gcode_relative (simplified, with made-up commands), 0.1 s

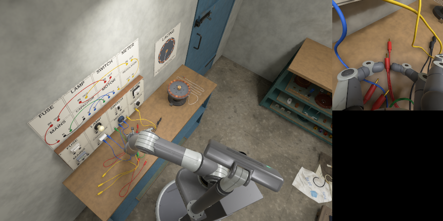R 618 257 830, 66 -33 -68, -33 -94 14, 16, tips 0 -21 158, 30 122 159, 0 19 160, -30 125 157. Base. Camera -119 443 2381, 47 -26 -85, -38 -92 7

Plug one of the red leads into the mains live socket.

G91 G1 X0.0 Y0.0 Z0.0 A0.0 B0.0 C0.0 S14.6
M100 (thumb) 0.0 2.1 -0.2
M100 (middle) 0.0 -1.9 -0.1
